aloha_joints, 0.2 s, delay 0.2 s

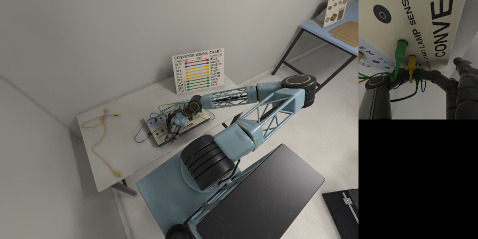R joints 96 85 58 137 -85 30 -129, 445 -83 68, 28 57 -77, -90 43 0, 7, tips 0 -17 158, 30 95 176, 0 13 159, -30 95 176. Torso joints 633. Base. Head -37 58. Camera -5 161 970, 43 -32 -85, -60 -80 0
[1.669, 1.488, 1.009, 2.386, -1.491, 0.516, -2.245, 0.04, 0.000, -0.017, 0.158, 0.030, 0.095, 0.176, 0.000, 0.013, 0.159, -0.030, 0.095, 0.176, 0.633, 0.000, 0.000, 0.000, -0.646, 1.009]

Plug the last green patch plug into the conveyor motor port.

[1.660, 1.488, 1.005, 2.387, -1.502, 0.509, -2.229, 0.00, 0.000, -0.008, 0.153, 0.030, 0.092, 0.177, 0.000, -0.001, 0.152, -0.030, 0.092, 0.177, 0.633, 0.000, 0.000, 0.000, -0.645, 1.009]
